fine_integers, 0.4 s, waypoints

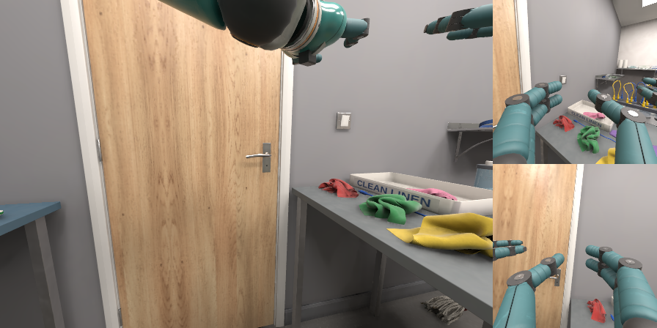R 553 -218 419, 84 41 35, 38 -91 15, 32, tips 0 -25 146, 12 24 146, -12 24 147. L 573 -51 418, 87 -45 20, -45 -89 -1, 39, tips 0 29 145, 12 -27 147, -12 -27 147. Base. Camera 199 22 243, 96 24 -14, 24 -97 0
55302,-21795,41893,-15893,-5055,-23768,3171,0,-2483,14555,1152,2400,14648,-1151,2395,14692,57299,-5122,41847,17401,-4334,21330,3864,0,2850,14547,1151,-2746,14690,-1151,-2700,14704,0,0,0

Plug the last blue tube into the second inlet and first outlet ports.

55248,-21816,41907,-15880,-5052,-23773,3145,0,-2568,14541,1152,2365,14639,-1151,2384,14698,57240,-5143,41865,17391,-4342,21334,3902,0,2892,14543,1151,-2757,14684,-1152,-2711,14698,11083,-408,-1022
